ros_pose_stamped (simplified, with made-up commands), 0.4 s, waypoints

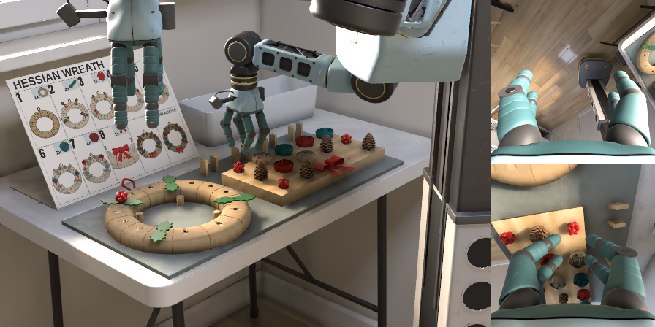R 263 -442 101, 0 0 -100, 58 -82 0, 34, tips 19 -25 131, 19 25 131, -19 25 131, -19 -25 131. L 428 306 442, 0 0 -100, 0 -100 0, 112, tips 19 66 131, 19 -66 131, -19 -66 131, -19 66 131. Base. Camera 341 1298 754, -4 -93 -37, -100 5 -1
right_pose: {position: {x: 0.2626, y: -0.4419, z: 0.1013}, orientation: {x: 0.953, y: 0.302, z: 0.000, w: 0.002}}
right_gripper: {position: 0.0335}
right_thumb: {thumb_x: 0.0190, thumb_y: -0.0246, thumb_z: 0.1309}
right_index: {index_x: 0.0186, index_y: 0.0251, index_z: 0.1309}
right_middle: {middle_x: -0.0186, middle_y: 0.0249, middle_z: 0.1308}
right_ring: {ring_x: -0.0186, ring_y: -0.0249, ring_z: 0.1312}
left_pose: {position: {x: 0.4276, y: 0.3062, z: 0.4424}, orientation: {x: 1.000, y: 0.000, z: -0.001, w: 0.000}}
left_gripper: {position: 0.1117}
left_thumb: {thumb_x: 0.0186, thumb_y: 0.0661, thumb_z: 0.1311}
left_index: {index_x: 0.0186, index_y: -0.0661, index_z: 0.1310}
left_middle: {middle_x: -0.0186, middle_y: -0.0661, middle_z: 0.1310}
left_ring: {ring_x: -0.0186, ring_y: 0.0661, ring_z: 0.1310}
base: {forward: 0.0000, left: 0.0000, turn_left: 0.000}

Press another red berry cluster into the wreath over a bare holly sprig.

right_pose: {position: {x: 0.2614, y: -0.4426, z: 0.0544}, orientation: {x: 0.953, y: 0.302, z: 0.000, w: 0.002}}
right_index: {index_x: 0.0186, index_y: 0.0252, index_z: 0.1308}
right_middle: {middle_x: -0.0186, middle_y: 0.0253, middle_z: 0.1307}
right_ring: {ring_x: -0.0186, ring_y: -0.0252, ring_z: 0.1313}
left_pose: {position: {x: 0.4274, y: 0.3063, z: 0.4425}, orientation: {x: 1.000, y: 0.000, z: -0.001, w: 0.001}}
